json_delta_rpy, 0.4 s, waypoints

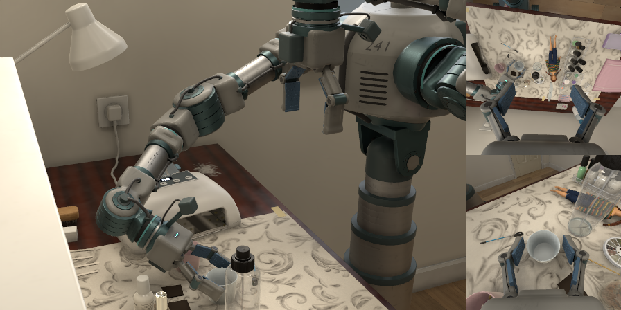R 452 116 40, -67 55 -50, 64 77 0, 70. L 377 253 362, 0 0 -100, 0 100 0, 96. Camera 820 926 635, -40 -84 -38, -90 43 0

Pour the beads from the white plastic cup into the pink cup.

{"right": {"position": {"x": 20.5, "y": -18.0, "z": 64.4}, "grip": 0.99}, "left": {"position": {"x": 0.0, "y": -0.1, "z": 0.0}, "rotation": {"roll": 0.1, "pitch": -0.1, "yaw": 0.0}}}
